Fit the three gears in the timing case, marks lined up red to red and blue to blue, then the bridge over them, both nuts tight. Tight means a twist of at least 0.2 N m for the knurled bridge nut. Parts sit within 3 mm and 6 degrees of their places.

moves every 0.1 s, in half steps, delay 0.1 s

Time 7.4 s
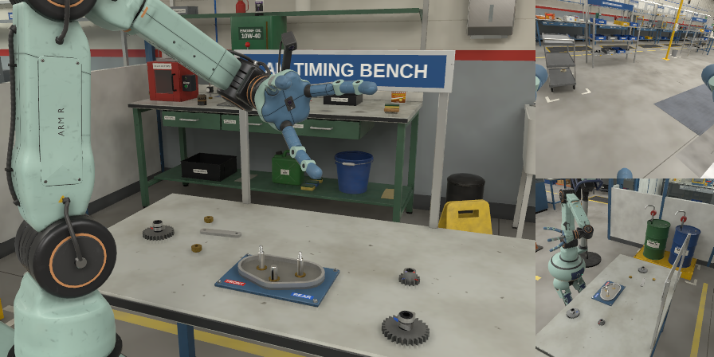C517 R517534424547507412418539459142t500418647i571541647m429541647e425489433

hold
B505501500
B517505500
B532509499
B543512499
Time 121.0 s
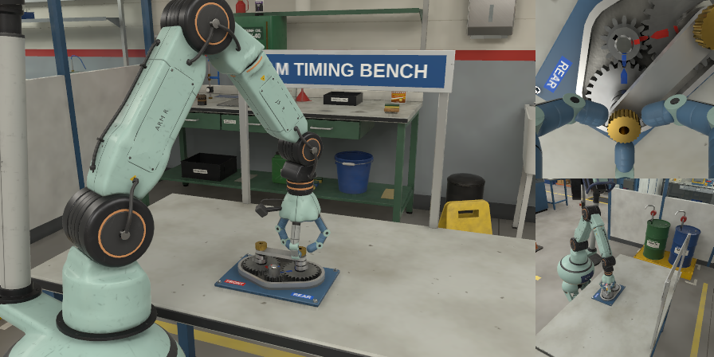C517 R516631518500600500517500598033t500476632i521512632m479512632e467504483

R500500500500384500500
R500500500500386500500
R500500500500386500500
R500500500500386500500
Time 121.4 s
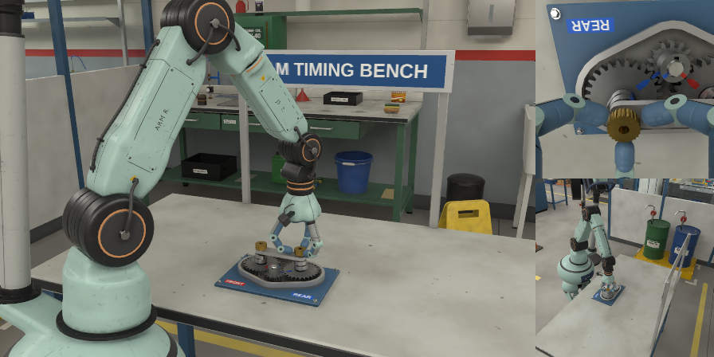C517 R516631518501600501436500576033t500476632i521512632m479512632e467504483

R500500500500386500500
R500500500500386500500
R500500500501384499500
R500500500501396499500
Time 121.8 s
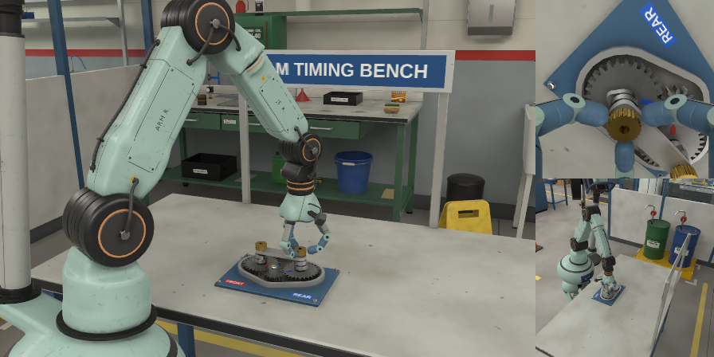C517 R516631518500600501401501490033t500476632i521512632m479512632e467504483

R500500500500434500500
R500500500500478500500
R500500500500496500500
hold
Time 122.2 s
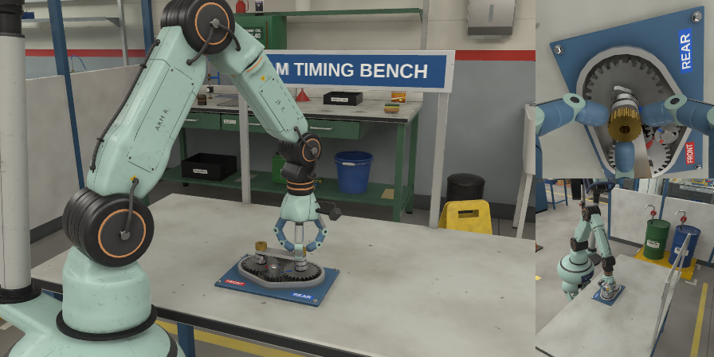C517 R516631518501600501408501461033t500476632i521512632m479512632e467504483

Rt500505500i496497500m504498500
hold
R500500500500502500500m504498500
R500500500500504500500t500498500i496498500m504498500
R500500500500508500500t500499500i499499500m501500500
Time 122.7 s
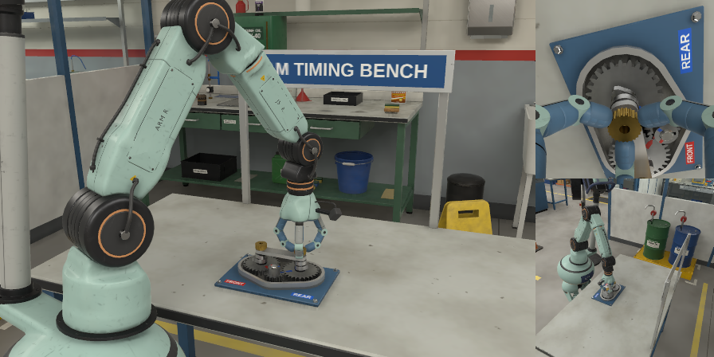C517 R516631518501600500408501461025t500480632i518510633m482510632e467504483

R500500500500516500500t500505496i491495494m508495494
R500500500500532500500t500513493i483491487m516491487
R500500500500566500500t500516490i478488482m521488482
R500500500500598500500t500512494i484491488m516490489
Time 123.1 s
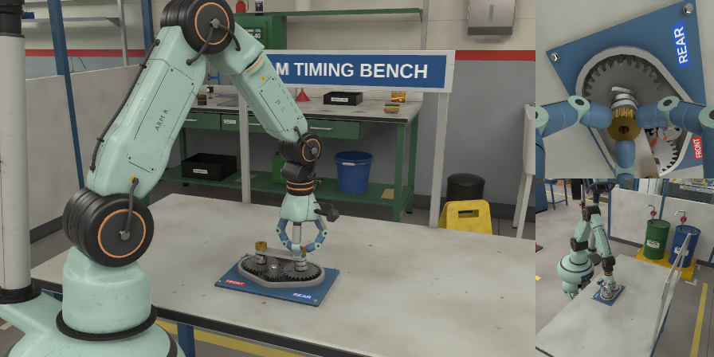C517 R516631518500600501403501475022t500480631i516509632m484510631e467504483

R500498500500612500500t500510494i485491489m514491489
R500498500500614500500t500512493i483490487m516490488
R500500500500616500500t500513492i482490486m517489486
R500500500499616501500i481490485m518489486
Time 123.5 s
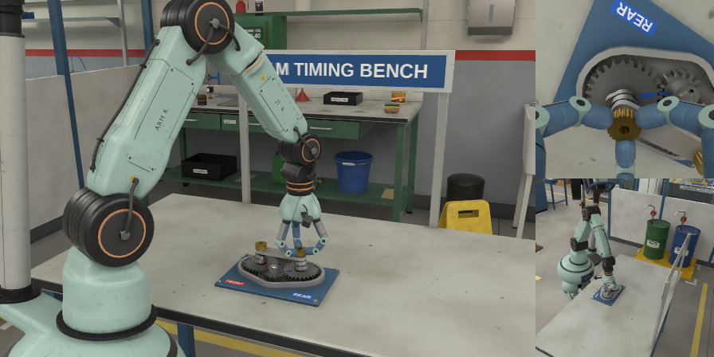C517 R516631518501600501421501561022t500481631i516509632m484510632e467504483

R500500500499614501500m517489486
R500500500500614500500i482490486
R499500499500616500500
R499500499500616500500
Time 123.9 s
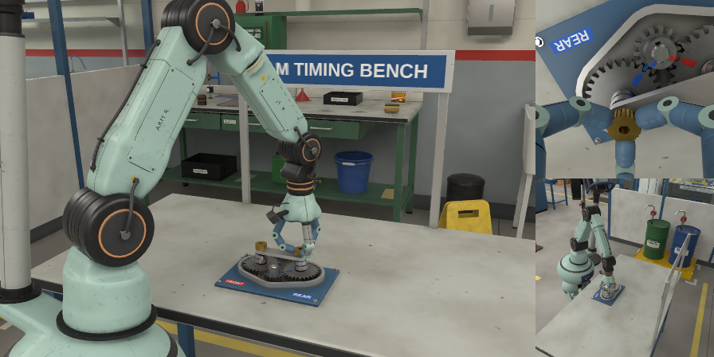C517 R516631518501600500485500599022t500481631i516509632m484510631e467504483

R499500499500616500500t500512492m517490487
R499500499500616500500
R499500499501612501500
R497500500500614500500
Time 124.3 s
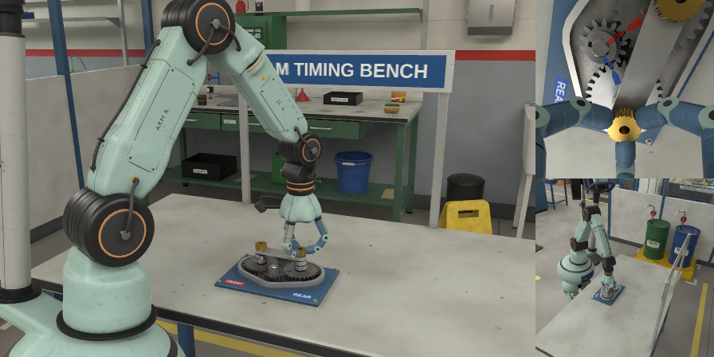C517 R516631518501600500574500567022t500481631i516509632m484510631e467504483

R497500500500616500500t500512493i483490487
R499500501500618500500
R499500501500616500500
R499500501500614500500
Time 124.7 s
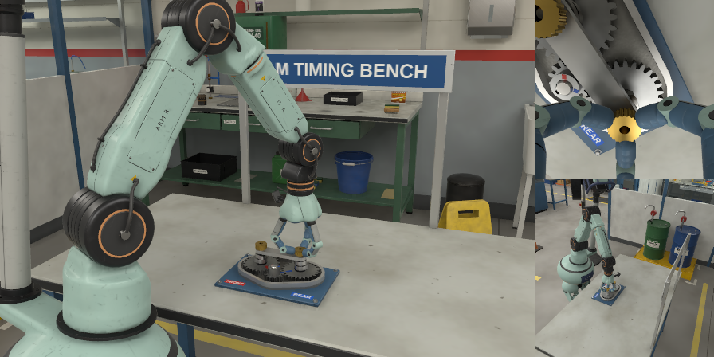C517 R516631518500600500599500486022t500481631i516509632m484510632e467504483

R499500501500616500500t500511493m516490488
R499500501500616500500
R499500501500614500500
R499500501500614500500
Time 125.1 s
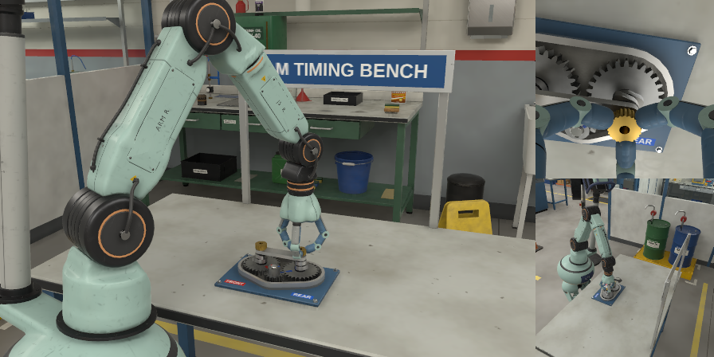C517 R516631518500600500552500414022t500481631i516509632m485510632e467504483

R499500501499614499500
R499500501499616499500
R499500501500614500500
R500500500500608500500
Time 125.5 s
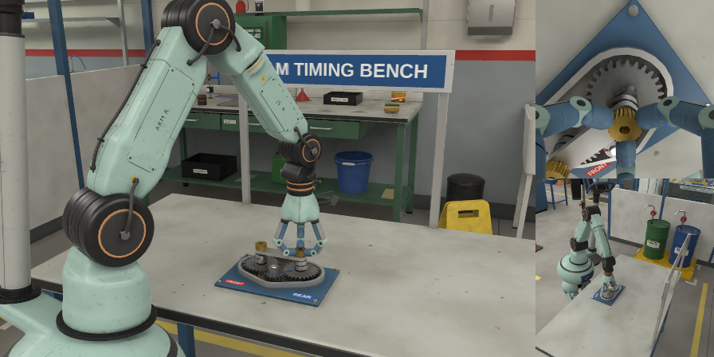C517 R516631518501600500468500405022t500481631i517509632m485510632e467504483

R500500500500564500500
R499500501500522500500
Rt500510494i485492489m513491490
Rt500508495i487494491m511492492
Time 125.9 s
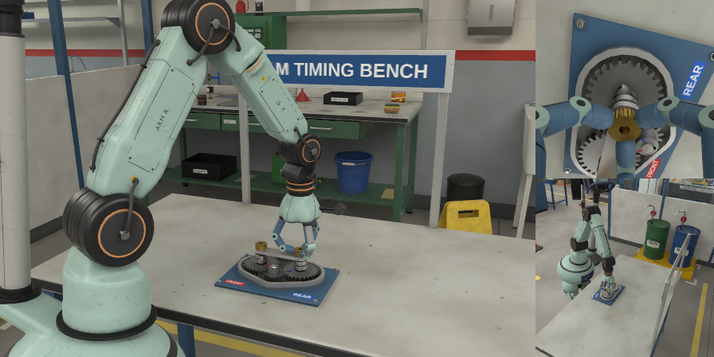C517 R516631518501600500433501426022t500481631i517509632m485510632e467504483

Rt500507496i489495493m509494494
R500500500500498500500t500502499i496498498m503498498
R500500500500492500500t500499500i501500500m499500500
R500500500500480500500t500497500i503501500m497502500
R500500500500464500500t500496500i503502500m497502500
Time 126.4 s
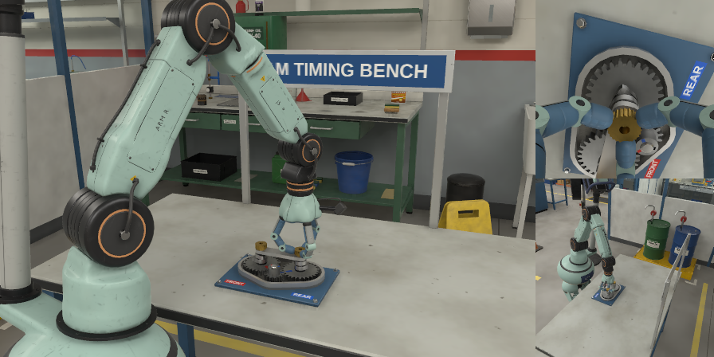C517 R516631518501600500435501424023t500480632i517510632m484510632e467504483

R500500500500432500500
R500500500500402500500i502501500m498501500
R500500500500388500500
R500500500500388500500m498500500
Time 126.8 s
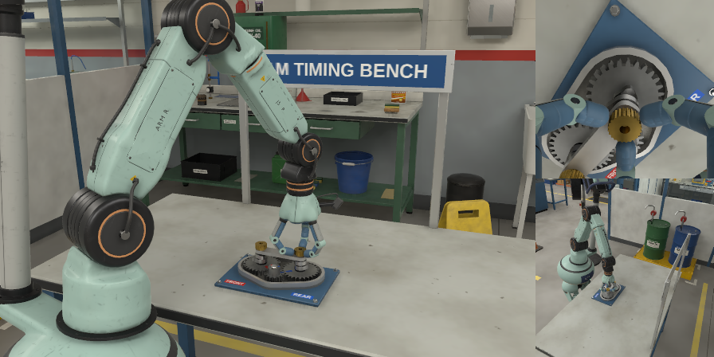C517 R516631518501600500480500402030t500476632i520511632m481512632e467504483

R500500500500384500500t500500501i501501500
R500500500500382500500m499500501
R500500500500384500500t500500501
R500500500500386500500
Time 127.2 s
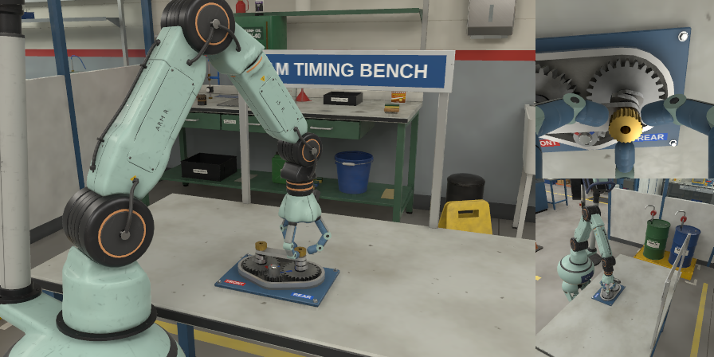C517 R516631518501600500562500421032t500476632i521512632m479512632e467504483

R500500500500388500500
R500500500501384501500
R500500500500384500500
R500500500500384500500
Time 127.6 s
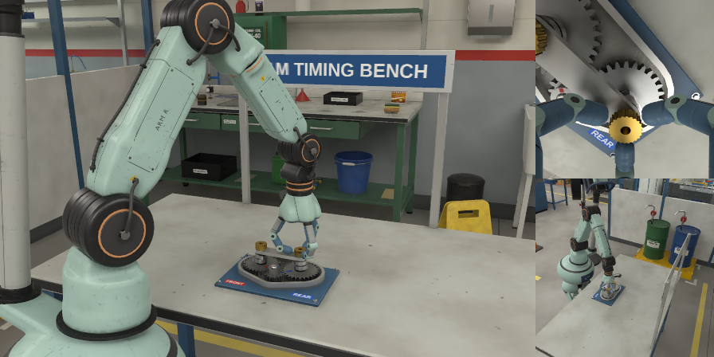C517 R516631518501600501600499507033t500476633i521512632m479512633e467504483

R500500500500384500500
R500500500500388500500
R500500500500386500500
R500500500500388500500
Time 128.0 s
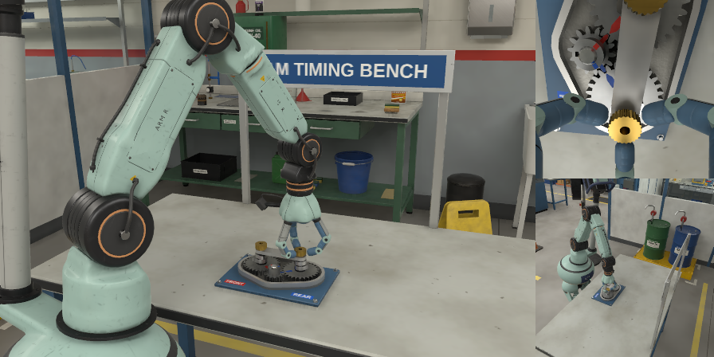C517 R516631518501600501566499575033t500476633i521512632m479512633e467504483

R500500500500384500500
R500500500500384500500
R500500500500384500500
R500500500500386500500
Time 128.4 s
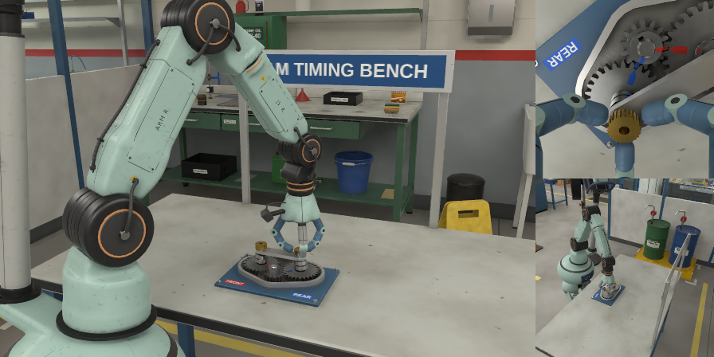C517 R516631518500600501475499597033t500476633i521512632m479512633e467504483

R500500500499386499500
R500500500499386499500
R500500500500386500500
R500500500500386500500
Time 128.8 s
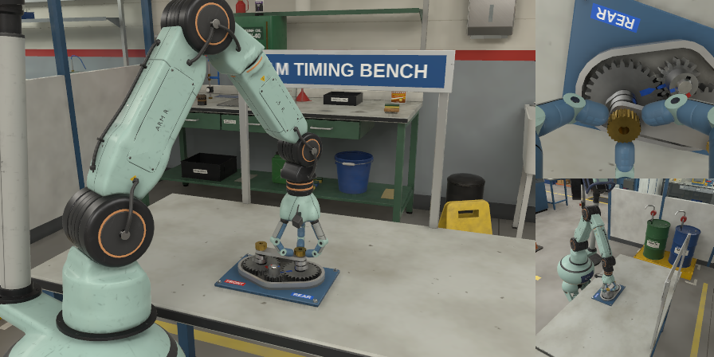C517 R516631518501600500410501543033t500476633i521512632m479512633e467504483

R500500500500384500500
R500500500500394500500
R500500500500436500500
R500500500500476500500
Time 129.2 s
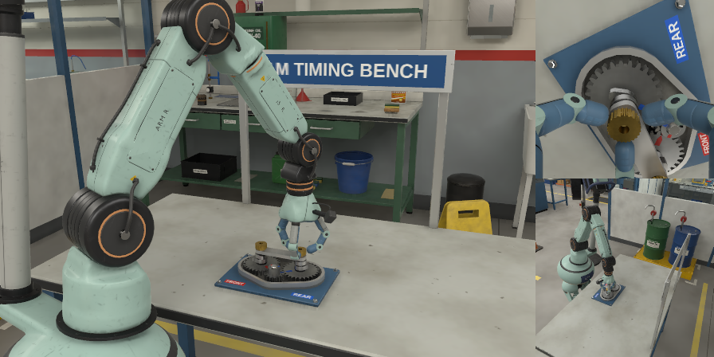C517 R516631518501600500406501465033t500476633i521512632m479512633e467504483

hold
hold
Rt500505500i496498500m505497500
hold
R500500500500504500500t500505500i496498500
